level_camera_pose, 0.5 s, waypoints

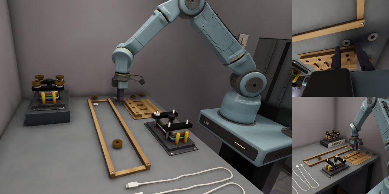R -84 285 724, 0 100 0, -40 0 92, 33. Camera 318, 4 34 94, 99 -11 0
R479571431500600500460500592033

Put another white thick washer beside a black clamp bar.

R479576432500600500460500592033
